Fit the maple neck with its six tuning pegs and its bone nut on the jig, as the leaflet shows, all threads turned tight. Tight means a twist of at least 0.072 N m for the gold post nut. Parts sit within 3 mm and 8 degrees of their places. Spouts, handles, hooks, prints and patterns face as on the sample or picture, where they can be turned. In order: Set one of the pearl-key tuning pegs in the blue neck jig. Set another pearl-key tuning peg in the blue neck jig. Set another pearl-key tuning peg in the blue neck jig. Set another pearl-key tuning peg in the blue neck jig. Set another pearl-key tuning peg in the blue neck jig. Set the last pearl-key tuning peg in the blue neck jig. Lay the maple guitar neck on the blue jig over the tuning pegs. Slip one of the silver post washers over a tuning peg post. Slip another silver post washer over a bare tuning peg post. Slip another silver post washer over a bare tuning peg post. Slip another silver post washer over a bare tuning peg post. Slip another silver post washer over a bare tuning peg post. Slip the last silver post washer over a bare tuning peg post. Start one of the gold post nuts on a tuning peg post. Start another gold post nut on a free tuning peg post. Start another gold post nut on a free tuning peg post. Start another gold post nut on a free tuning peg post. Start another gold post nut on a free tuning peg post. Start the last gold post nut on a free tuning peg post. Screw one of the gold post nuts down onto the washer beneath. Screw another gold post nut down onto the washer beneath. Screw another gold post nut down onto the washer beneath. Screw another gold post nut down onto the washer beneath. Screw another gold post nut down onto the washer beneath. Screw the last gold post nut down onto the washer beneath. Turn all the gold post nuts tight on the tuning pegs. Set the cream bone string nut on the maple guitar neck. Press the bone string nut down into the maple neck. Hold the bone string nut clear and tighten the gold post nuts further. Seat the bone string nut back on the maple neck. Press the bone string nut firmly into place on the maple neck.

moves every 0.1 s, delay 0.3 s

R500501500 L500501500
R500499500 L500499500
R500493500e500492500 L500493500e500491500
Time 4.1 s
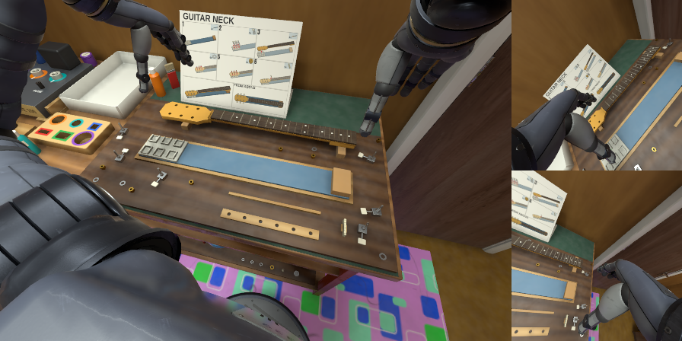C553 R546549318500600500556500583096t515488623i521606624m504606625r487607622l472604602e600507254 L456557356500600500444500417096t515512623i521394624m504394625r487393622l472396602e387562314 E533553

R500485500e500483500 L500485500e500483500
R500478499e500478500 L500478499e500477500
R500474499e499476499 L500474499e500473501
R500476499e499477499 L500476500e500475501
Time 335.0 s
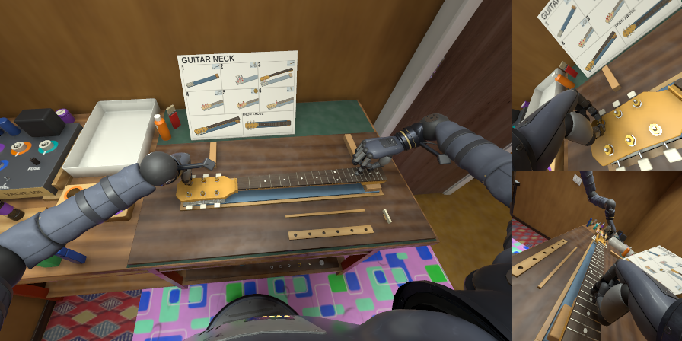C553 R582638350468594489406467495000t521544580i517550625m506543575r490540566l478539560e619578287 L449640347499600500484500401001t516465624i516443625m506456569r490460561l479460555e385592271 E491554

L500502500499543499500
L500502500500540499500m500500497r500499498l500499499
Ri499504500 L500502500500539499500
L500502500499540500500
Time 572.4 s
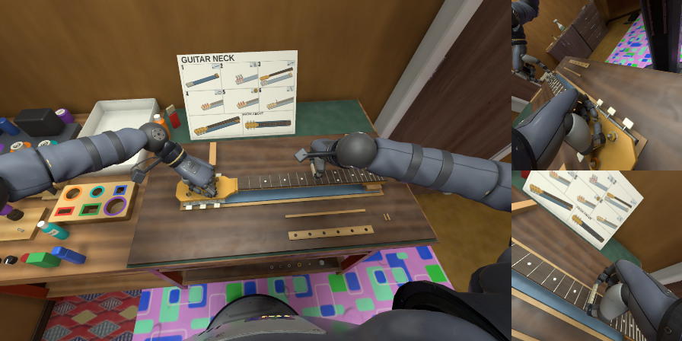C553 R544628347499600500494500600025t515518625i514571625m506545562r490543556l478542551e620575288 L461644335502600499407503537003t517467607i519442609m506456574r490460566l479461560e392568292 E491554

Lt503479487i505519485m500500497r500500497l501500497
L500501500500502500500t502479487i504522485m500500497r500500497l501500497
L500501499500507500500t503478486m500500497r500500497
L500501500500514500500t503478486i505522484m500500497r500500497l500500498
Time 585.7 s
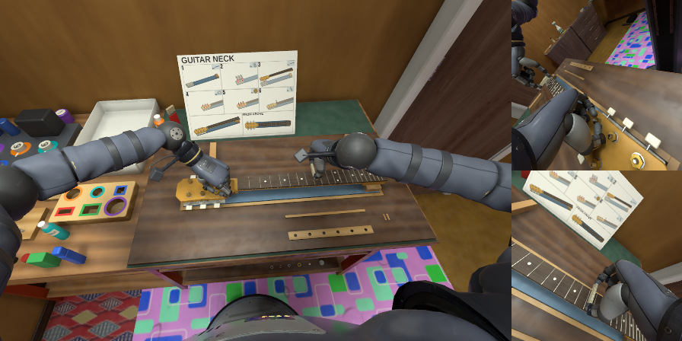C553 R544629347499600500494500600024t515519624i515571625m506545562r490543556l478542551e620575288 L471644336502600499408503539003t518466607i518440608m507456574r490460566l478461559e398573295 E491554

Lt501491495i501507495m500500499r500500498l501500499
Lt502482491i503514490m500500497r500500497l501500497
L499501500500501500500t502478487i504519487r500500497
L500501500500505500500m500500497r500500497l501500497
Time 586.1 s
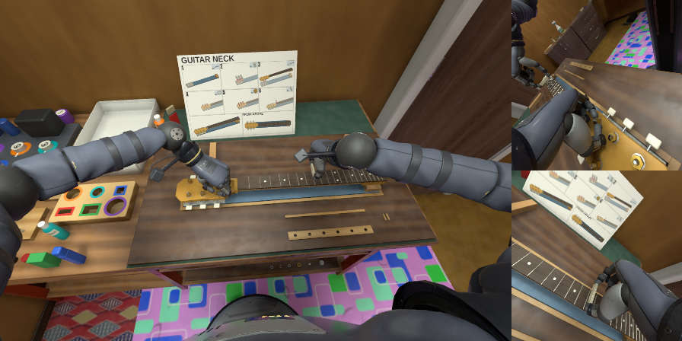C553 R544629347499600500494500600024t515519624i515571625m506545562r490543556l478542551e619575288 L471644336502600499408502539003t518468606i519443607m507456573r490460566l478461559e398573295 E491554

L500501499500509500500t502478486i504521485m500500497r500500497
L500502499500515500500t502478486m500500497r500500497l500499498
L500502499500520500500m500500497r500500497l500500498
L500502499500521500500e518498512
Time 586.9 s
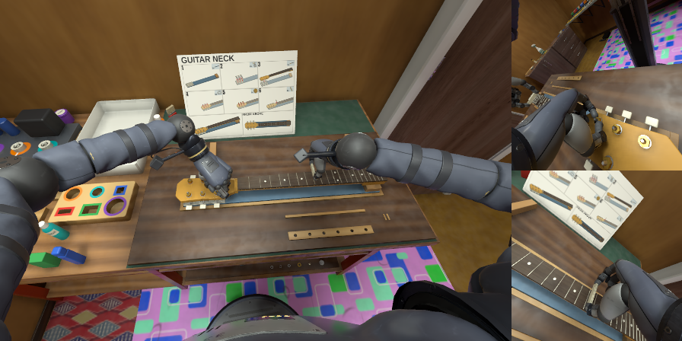C553 R544628347499600500494500600024t515519624i515571625m506545562r490543556l478542551e619575288 L471644336502600499428502569002t521466607i518442608m507456566r490460559l479460553e407573300 E491554

L499503499500513500500
L500503499500507500500
Lt497478485r500499499
hold
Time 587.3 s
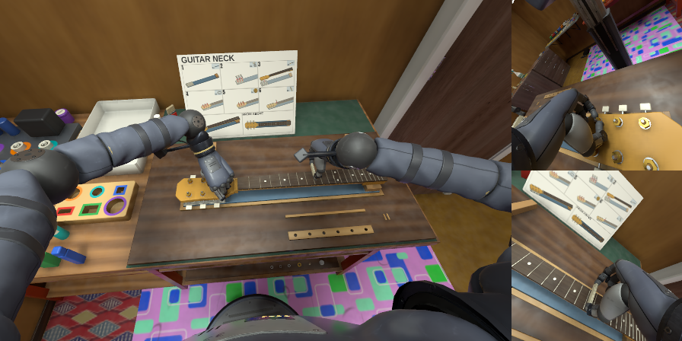C553 R544628347499600500494500600024t515519624i515571625m506545562r490543556l478542551e619575288 L471644336502600499447502585003t522466607i518443608m507455563r490458557l478459551e413573303 E491554

hold
Lt498483490i504518488
Lt498494497i501507497
Lt500501500i500499500
Lt500503500i500497500
L500502501t500504501i499496500
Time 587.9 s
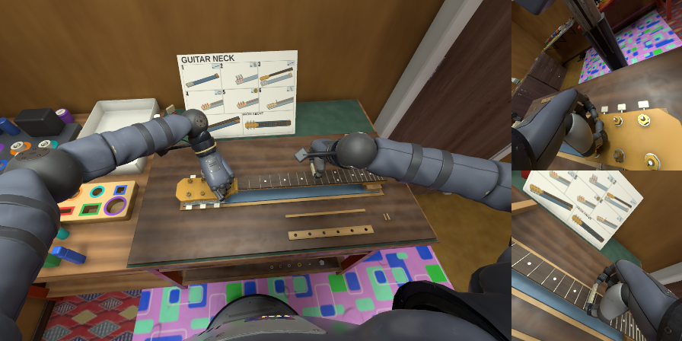C553 R544628347499600500494500600024t515519624i515571625m506545562r490543556l478542551e619575288 L471644335502600499449502586002t523466607i518443608m507455563r490458556l478458551e414573303 E491554

Lt500505500i499495500
Lt497503500i499495500m500501505r500501504l500500503
Lt496500500m500500506l500501503
Lt496499500m500500506r500502507l501502506
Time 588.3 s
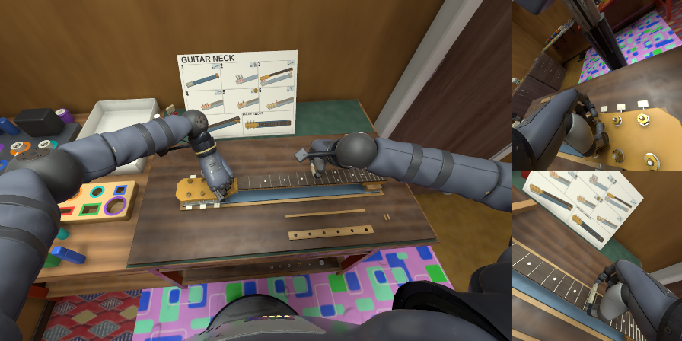C553 R544628347499600500494500600024t515519624i515571625m506545562r490543556l478542551e619575288 L471644335502600498449502586010t523471607i518438608m507455563r490458556l478458551e414573303 E491554

Lm499500506r500501505
L500500500r500501505l500500503
L499494500500499500500m500501504r500500502l500500502
L497489499500495500500m500500502r500500502
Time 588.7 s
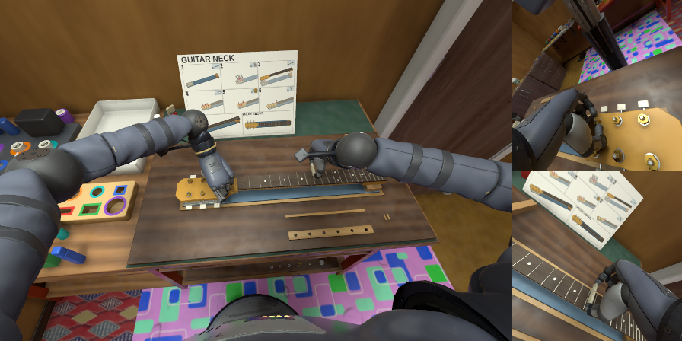C553 R544628347499600500494500600024t515519624i515571625m506545562r490543556l478542551e620575288 L471644336502600499449502586010t518470607i517436608m507456570r490460563l479460557e414573303 E491554

L489491499500484500500m500500501e476491492
L480496499500472500500l500501501
L476500498499467500500
L477504498499469500500
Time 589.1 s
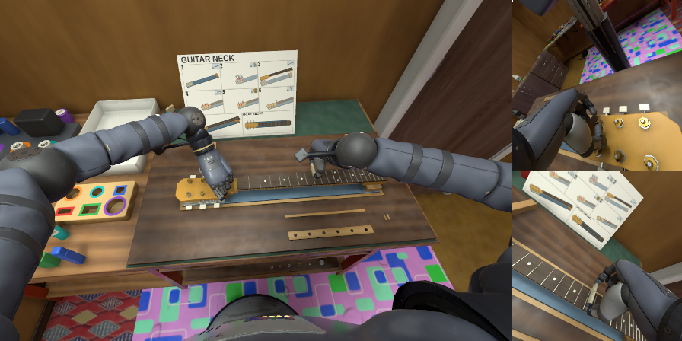C553 R544628347499600500494500600024t515519624i515571625m506545562r490543556l478542551e619575288 L469640335502600499440502580010t518470607i517435608m506456574r490460566l479460559e408571302 E491554

Rt502516497 L486510499500480500500
L495513500500491500500t500496500i501505500
L500510500500498500500t500495500i501506500
L500504500500501500500i501506500
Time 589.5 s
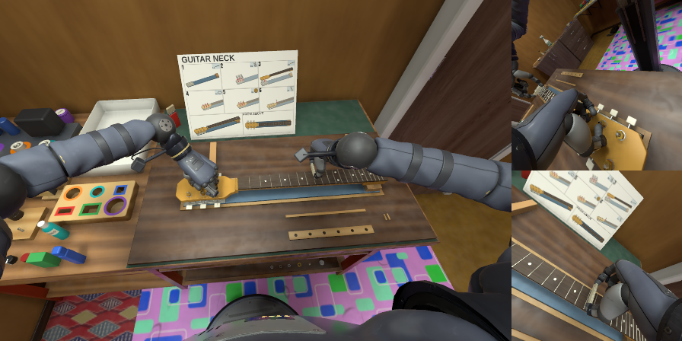C553 R544628347500600500494500600024t515519624i515571625m506545562r490543556l478542551e620575288 L461642335502600499413502549010t518470607i517435608m506456574r490460566l478461560e395571293 E491554

L500501500t499499500i500506500
Lt499503499i500506499
Lt500499498i501504497r500500499
Lt502488493i503512491m500500498r500500497l501499498
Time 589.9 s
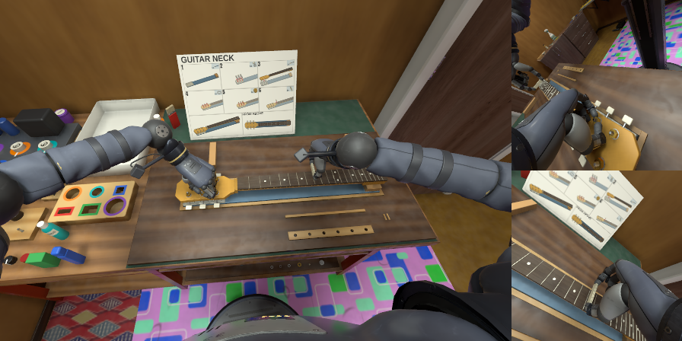C553 R544628347499600500494500600024t516518625i515571625m506545562r490543556l478542551e619575288 L461644335502600499412502548003t518467607i518442609m506456574r490460566l478461560e394572292 E491554

Lt502480489i504518486m500500497
L499501500500501500500t503479487i505520485m500500497r500500497l501499497
L499501500500505500500t502478486i505522484m500500497r500500497
L500501500500510500500m500500497r500500497l500500498e508497507
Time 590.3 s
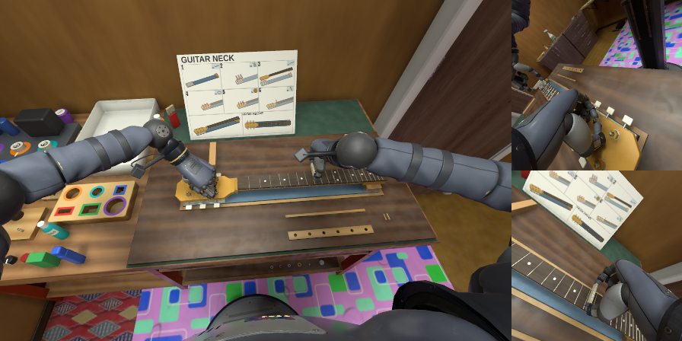C553 R544628347499600500494500600024t516518625i515571625m506545562r490543556l478542551e619575288 L461644335502600499412502548002t518467606i519443608m506456572r490460564l479461558e394572292 E491554

L500502499500516500500t502478486m500500497r500500497l500500498
L500502499500521500500m500500497r500500497l500500498
L500502499500524500500
L500502499500523500500m500500497r500499497l500499498
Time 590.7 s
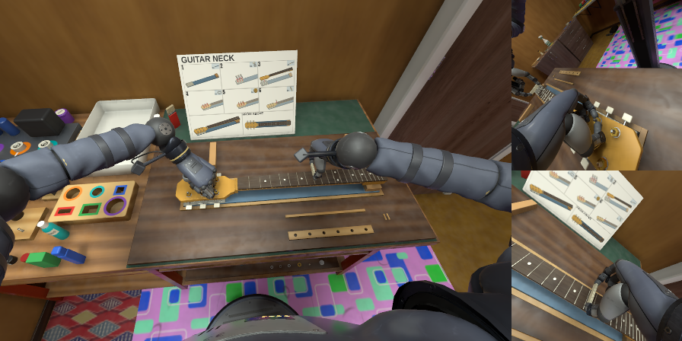C553 R544628347499600500494500600024t516518625i515571625m506545562r490543556l478542551e619575288 L461644335502600499420502560001t519466606i518443609m506456568r490460561l479460555e398572295 E491554

L499502498500519500500
L499502499500514500500e512497508
L499503499500508500500i506523482m500499498r500499499l500499498
hold
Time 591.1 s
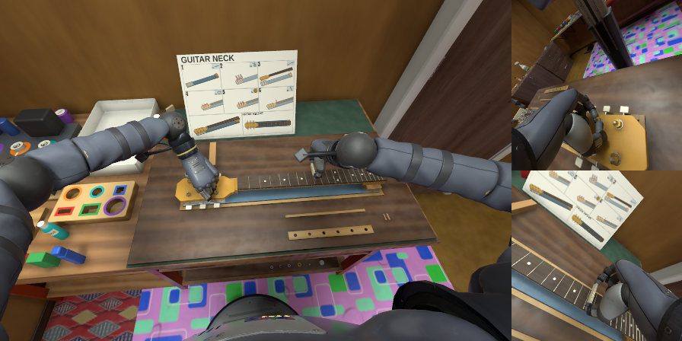C553 R544628347499600500494500600024t516518625i515571625m506545562r490543556l478542551e619575288 L461644335502600499442502582002t522466607i518443609m506456565r490459557l478459553e405572299 E491554

Rt500516497
Lt498478485r499499499
Lt498483490i504519487
Lt499494497i502507496r500499500
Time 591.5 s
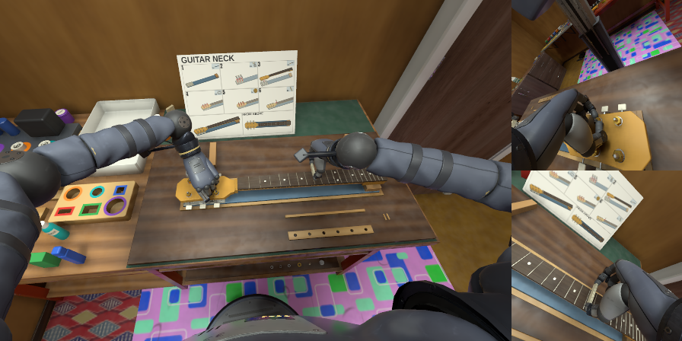C553 R544628347499600500494500600024t516518625i515571625m506545562r490543556l478542551e619575288 L461644335501600499448502585002t522466607i518443609m506455563r490458556l478458551e406571300 E491554

Lt500501500i500499500r501501501
Lt500502500i499498500
Lt500504500i499496500
Lt500505500i499495500
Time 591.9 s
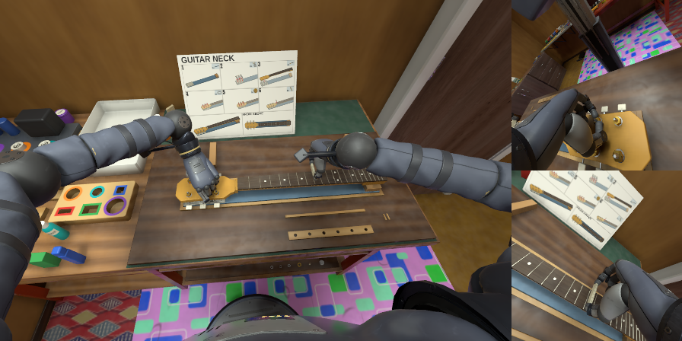C553 R544628347499600500494500600024t515519624i515571625m506545562r490543556l478542551e619575288 L461644335501600499448502585003t522467606i519443609m506455563r490458556l478458551e406571300 E491554

Lt498503500i499494499m500501505r500501502l500502504
Lt497500500i500496499m500502507r499501506l500501503
Lt497499500m500501507l501502506
L500500500t498499500m500500506
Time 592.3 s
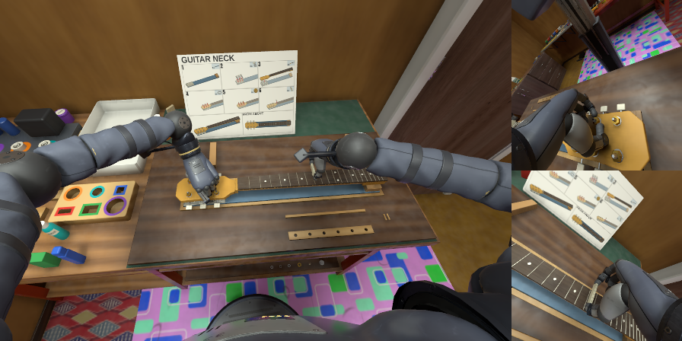C553 R544628347499600500494500600024t515519624i515571625m506545562r490543556l478542551e619575288 L461644335501600499448502585010t521471606i518437609m506456564r491459557l478459552e406571300 E491554

L500499500r500500502l500500503
L500495500t499500500i500501500m500500503r500500502l500500502
L500490501r500500502l500500502
L499491505500503500500r500500502
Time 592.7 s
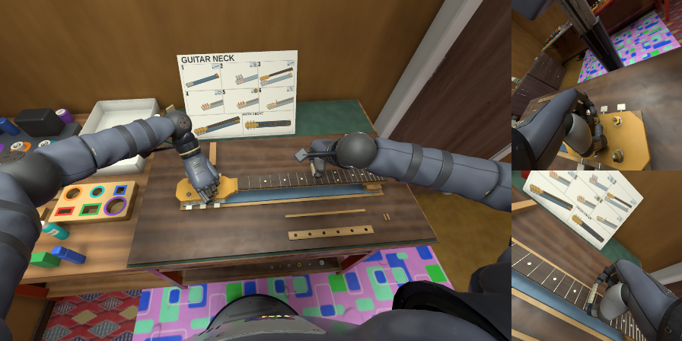C553 R544628347499600500494500600024t515519624i515571625m506545562r490543556l478542551e620575288 L461644335501600499448502585010t518470606i518435608m506457573r490460563l479461557e406571300 E491554

L499494511499506500500
L499498521499510500500r500500501
L498501528500512500500
L499504523501510500500
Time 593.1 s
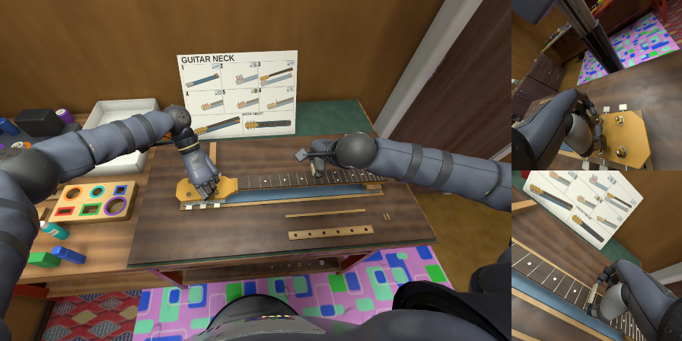C553 R544628347499600500494500600024t515519624i515571625m506545562r490543556l478542551e620575288 L461640337501600498452502588009t518470606i518436608m506457574r490460565l478461559e408570302 E491554

L499506513501506500500
L499510505500503500500
L499511501t500496500i500504500
L499508500500501501500t500495500i500505500
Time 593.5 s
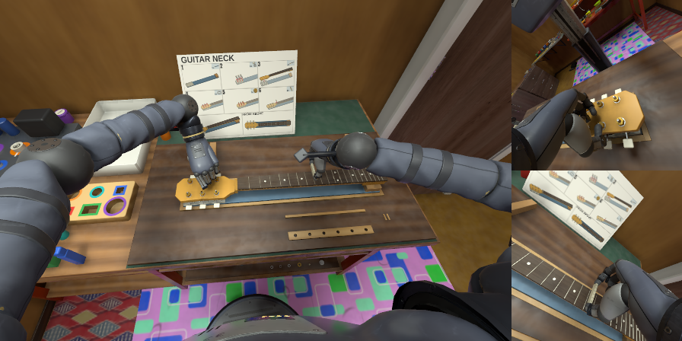C553 R544628346499600500494500600024t515519624i515571625m506545562r490543556l478542551e619575287 L460641346502600498464502593009t518470606i518436608m506457574r490460566l478461559e420570306 E491554

L500504500i501505500
Li501505500
Lt500503500i501505500
Lt500502499i500501499
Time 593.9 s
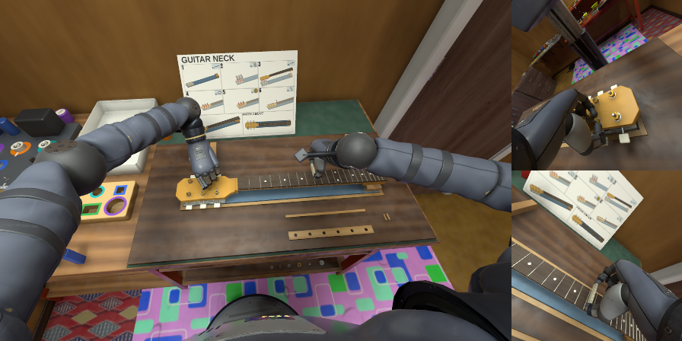C553 R544628347499600500494500600024t515519624i515571625m506545562r490543556l478542551e619575288 L460644347501600498466503594003t518467607i518441608m506457574r490460566l478461559e423572306 E491554

Lt500492496i501508495m500500498r500500499l501500499
Lt502483491i503515489m500500497r500500497l501500497
L500501500500501500500t503478487i505519486m500500497
L500501500500505500500m500500497r500500497l501500497
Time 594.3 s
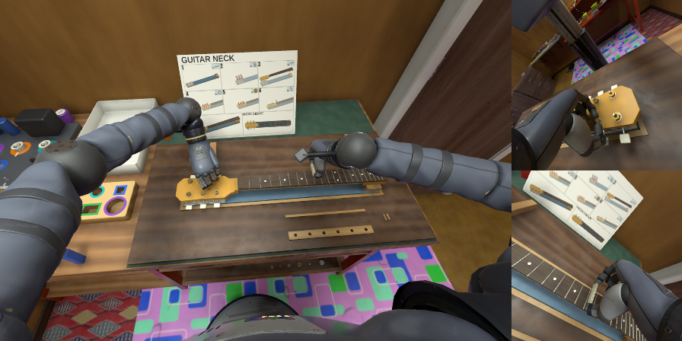C553 R544628347499600500494500600024t515519624i515571625m506545562r490543556l478542551e620575288 L460644347501600498466502594002t518467606i519443607m506457573r490460565l479461559e423572306 E491554

L500501500500511500500t503477486i505521485m500500497r500500497
L500502499500517500500m500500497l500500498e513495504
L500502499500522500500i505522484m500500497r500500497l500500498
L500502499500524500500
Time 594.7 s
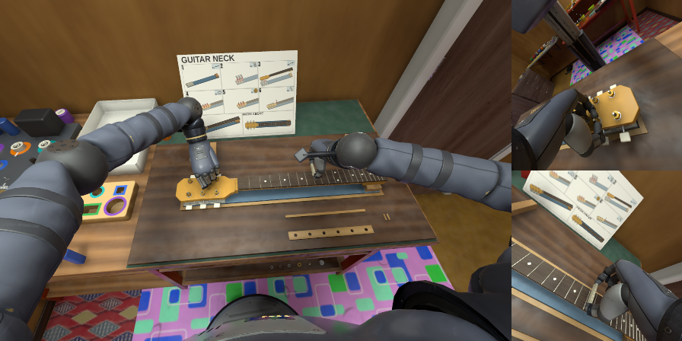C553 R544628347499600500494500600024t515519624i515571625m506545562r490543556l478542551e620575288 L460644347501600498473502596001t518466606i518443608m507457570r490460562l479461556e425572307 E491554

L499502499500524500500m500500497r500499497l500499498
L499502499500520500500
L499503499499514500500
L498503500499508500500t498477484m500499498r500499499l500499499
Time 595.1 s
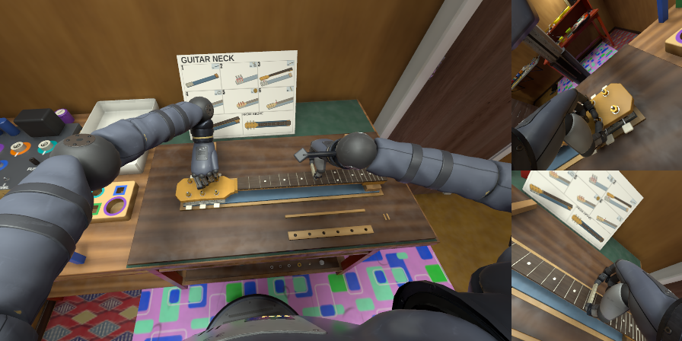C553 R544628347499600500494500600024t515519624i515571625m506545562r490543556l478542551e619575288 L460644346500600498509502600002t522466607i518443609m507457566r490460558l479460553e431570309 E491554

hold
hold
R494502500 Lt498482490i504518488m500499499r500499499
R487503499 L499502500t499494497i502507497m500500501r499500500
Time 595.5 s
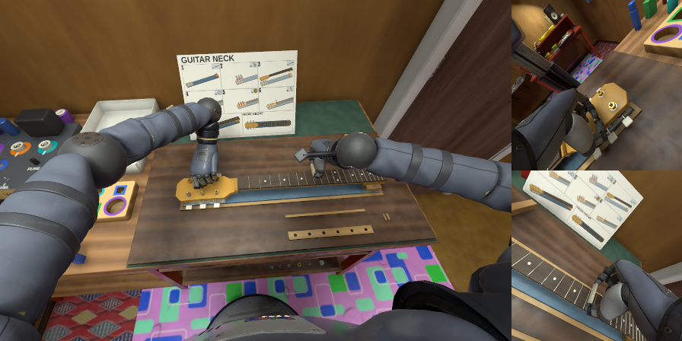C553 R544628347499600500494500600024t515519624i515571625m506545562r490543556l478542551e619575288 L460644346500600498519502598002t522466607i518443609m507456564r490459557l478459552e433570309 E491554

R476504498e485509515 Lt500501500i500499500r500501500
R466505498 L499501500t500502500i499498500m500501501
R455506497 L499496500t501504501i499496500
R447507496 L499490499500499500500t500505501i499495500
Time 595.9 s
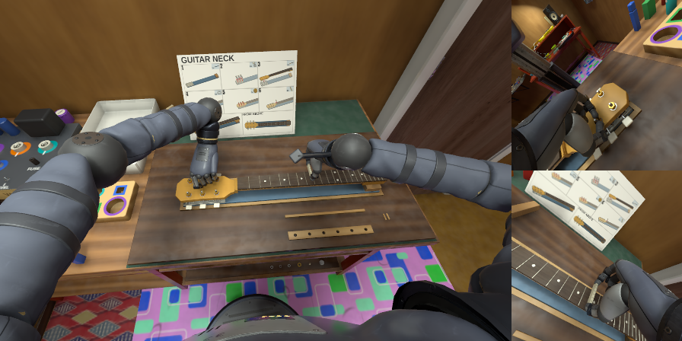C553 R536629346499600500494500600024t515519624i515571625m506545562r490543556l478542551e616577291 L460644346500600497519503598003t522467607i519442609m507456564r490459557l478459552e433570309 E491554

R444507495e451523528 L497484498500495500500t498503499i500494499m500500504r500500502l501502502
R443507495e449519525 L494481496500490500500t496501499m500500506r500499505l500502505e478487499
R443507495e447517521 L489478493500480500500t496508500i499490499m500501507r500501505l500501505e466485495
R445507495e447515516 L484476490500471500500t495516504i497483503m500500506r500500503l500501503
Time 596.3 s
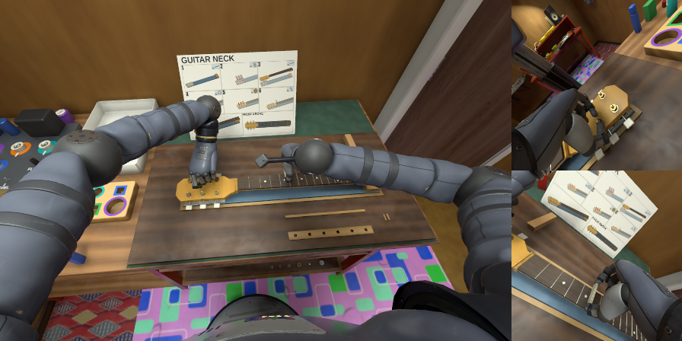C553 R514632345499600500494500600024t515519624i515571625m506545562r490543556l478542551e599587303 L459638346500600498514502599010t521471607i518436608m507456566r490459558l479460553e429568309 E491554

R452507495e453511512 L479475487500464500500t495515505i497485505r500500502l501501502
R460505496 L477475485501460500500t497510504r500500502l500500502
R472503497 L476480484501458500500l500500502
R484502498 L477486483500458499500i500499501m500500501r499500502e443493462
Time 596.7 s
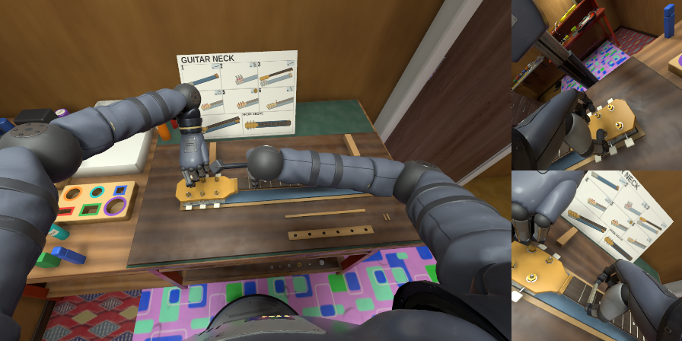C553 R494634343500600500494500600024t515519624i515571625m506545562r490543556l478542551e577593310 L453629342500600498477502597031t516485610i515421611m507457573r491460563l479461557e412562305 E491554

R494502499 L478493483499458499500r499500502e449495459
L478497484500458500500r500500502e453495455
L477500484500458500500e458496453
L477501484500458500500e462496449
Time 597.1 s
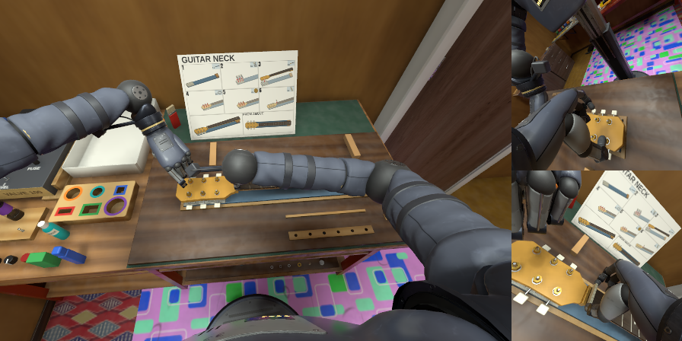C553 R486635343500600500494500600024t515519624i515571625m506545562r490543556l478542551e569595312 L442622335501600500420501560037t515489612i515418613m507457574r490460565l478461559e387559290 E491554

R500501500 L477501484500457500500e467493448
L477501485500457500500
L477501485500458500500
L477501485500458500500
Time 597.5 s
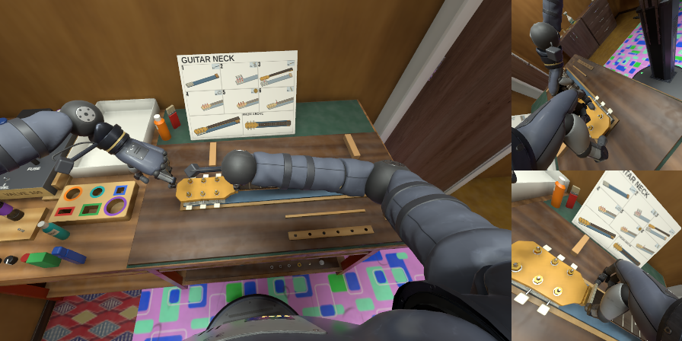C553 R486635343499600500494500600024t515519624i515571625m506545562r490543556l478542551e569595312 L433622329500600500400500509037t515489612i515418613m507457574r490460566l478461559e370556269 E491554

L478501484500458500500
L479500485500460500500
L481500487499465500500
L485501490499471500500
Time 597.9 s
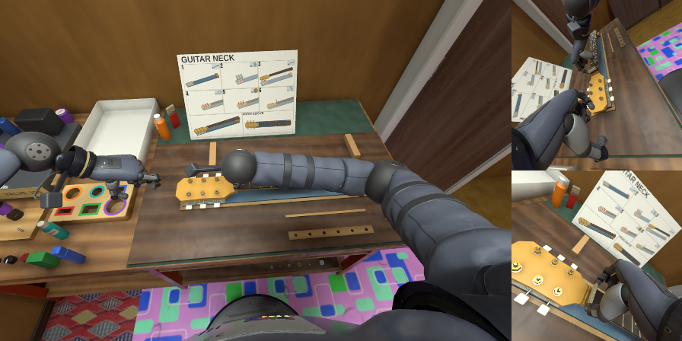C553 R486635343499600500494500600024t515519624i515571625m506545562r490543556l478542551e569595312 L423622323500600501414500448037t515489612i515418613m507457574r490460566l478461559e362553247 E491554

L490502494500480500500
L494501497500488500500
L497501499500494500500
hold
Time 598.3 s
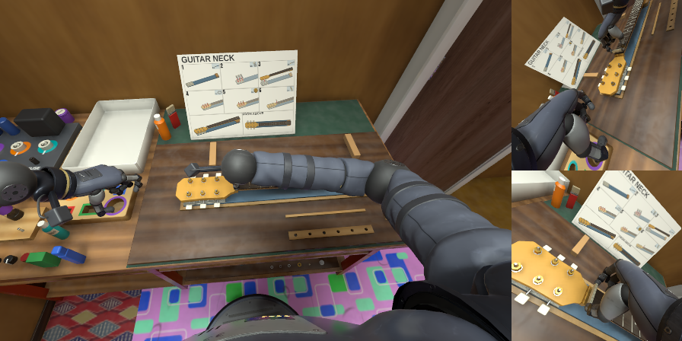C553 R486635343499600500494500600024t515519624i515571625m506545562r490543556l478542551e569595312 L416622318500600500443500418037t515489612i515418613m507457574r490460566l478461559e360552235 E491554

hold
R500504500t501519496i502482496
R499507501t501521495i503480495
R499507501t501522495
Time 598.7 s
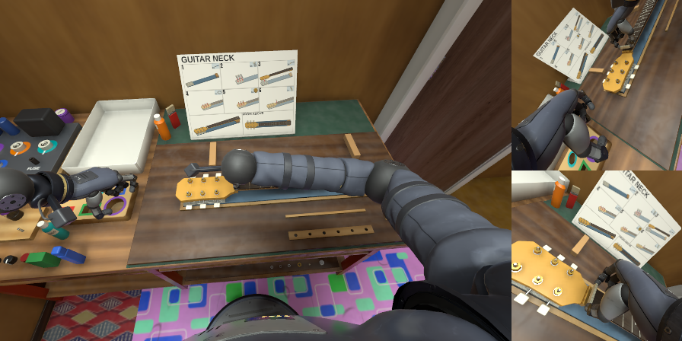C553 R486635343499600500494500600024t515519624i515571625m506545562r490543556l478542551e569595312 L416622318500600501448501415037t515489612i515418613m507457574r490460566l478461559e360552234 E491554

R500506500i503479494
hold
R501503500
hold
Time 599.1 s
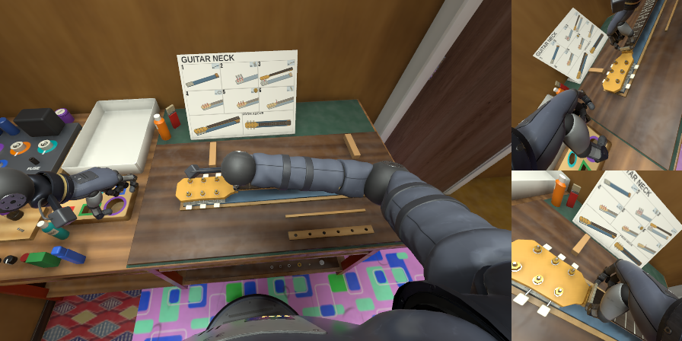C553 R486637343500600500494500600024t515519624i516571626m506545562r490543556l478542551e569596311 L415622318500600500448500415037t515489612i515418613m507457574r490460566l478461559e360552234 E491554

R501501500
R501501500
R501502500
hold
R500503500
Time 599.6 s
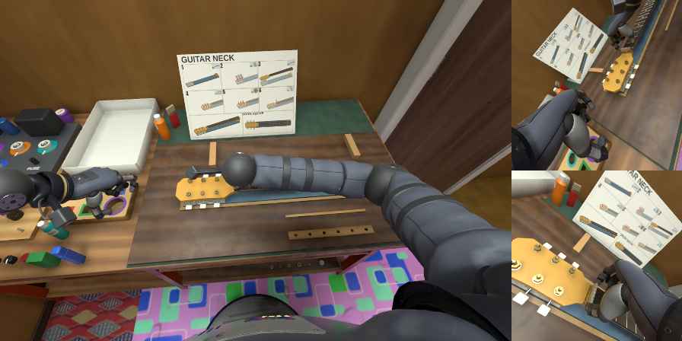C553 R486638343499600500494500600024t515519624i515571626m506545562r490543556l478542551e569596311 L415622318500600500448500415037t515489612i515418613m507457574r490460566l478461559e360552234 E491554

R500503500
R500503500
R500503500 L500501500
hold
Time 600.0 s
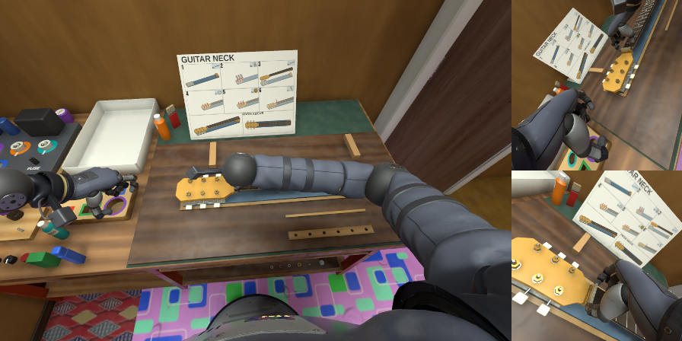C553 R486638343499600500494500600024t515519624i515571625m506545562r490543556l478542551e569596311 L415622318500600500448500415037t515489612i515418613m507457574r490460566l478461559e360552234 E491554

hold
L500501500
hold
hold
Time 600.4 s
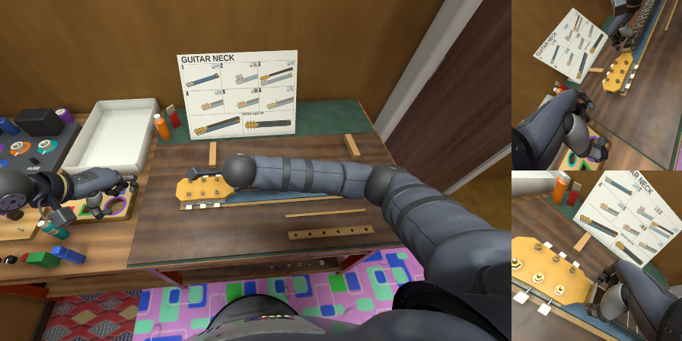C553 R486639343499600500494500600024t515519624i515571625m506545562r490543556l478542551e569596311 L415622318500600500448500415037t515489612i515418613m507457574r490460566l478461559e360552234 E491554

Rt501511498i501489498
Rt500499500i500499500
Rt500499500i500502500
Rt500498500i500503500
Rt500497500i500504500
Rt500493500i500508500m500499503r500499502l500499501
Rm500499507r500497503l501498505
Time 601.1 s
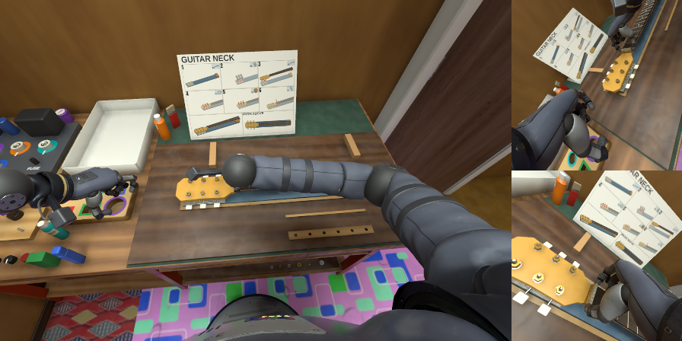C553 R486639343499600500494500600027t515517624i515573626m506545562r490543556l478542551e569596311 L415622318500600500448500415037t515489612i515418613m507457574r490460566l478461559e360552234 E491554

Rt500498500i500505500m500499509r500498506l500499503
Rr500499504l501498503
Rm500500504l501498503
Rm500500503r500500502
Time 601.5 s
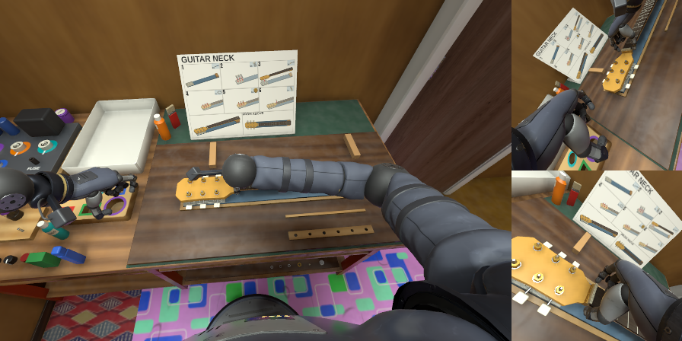C553 R486639343499600500494500600037t515510624i515581626m506544567r490541558l478540554e569596311 L415622318500600500448500415037t515489612i515418613m507457574r490460566l478461559e360552234 E491554

Rl500500502
Rr500500502l500500502
R500500500r500500502
R500497500r500500502
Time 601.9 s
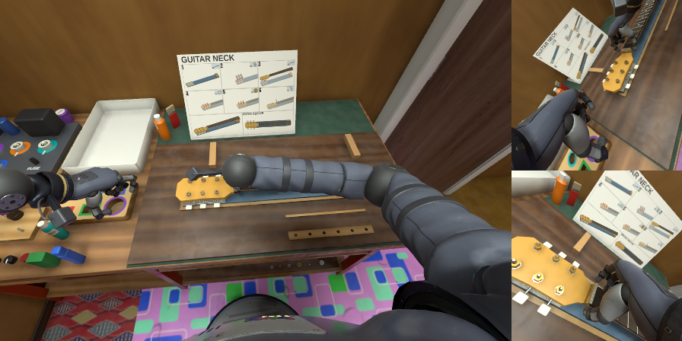C553 R486639343499600500494500600036t515511624i515582626m506543574r490540563l479539558e569596311 L415622318500600500448500415037t515489612i515418613m507457574r490460566l478461559e360552234 E491554

R500491500r500500502l500501501
R500487500
R500486500
R501489500
hold
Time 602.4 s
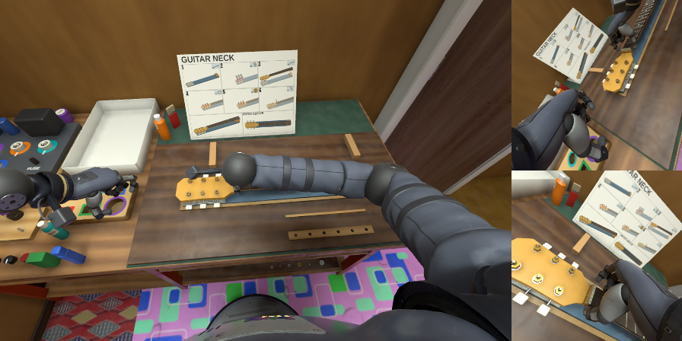C553 R486636343499600500494500600036t515511624i515582626m506543574r490540565l479539559e569595312 L415622318500600500448500415037t515489612i515418613m507457574r490460566l478461559e360552234 E491554

hold
hold
Rt504503500i500504500m500500501
Rt530518499i501515499m499499515r500499505l500500501
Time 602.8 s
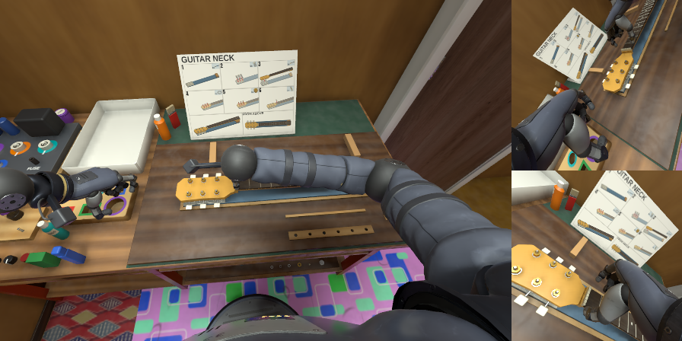C553 R486632343499600500494500600036t515511624i515582626m506543574r490540566l479539560e569594312 L415622318500600500448500415037t515489612i515418613m507457574r490460566l478461559e360552234 E491554

Rt550541486i506539489m497529545r498509535l499500516
Rt548561468i509549478m497581544r494551553l492522540
Rt518569456i508539478m499601513r493595530l482565535
Rt490555461i506519486m501575485r495588499l481580507
Rt481531479i503509492m501531482l486556486
